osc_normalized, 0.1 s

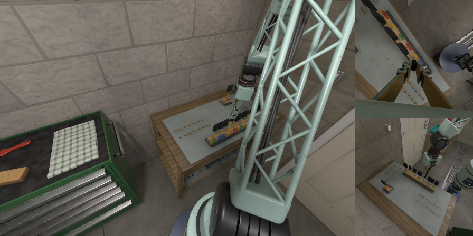R 461 -489 235, -1 0 -100, -72 70 1, 16. Base. Camera 52 171 860, 63 -34 -70, -48 -88 0

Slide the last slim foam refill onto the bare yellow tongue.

[-0.001, 0.001, -0.015, 0.001, 0.000, 0.115, 1.00, 0.000, 0.000, 0.000]
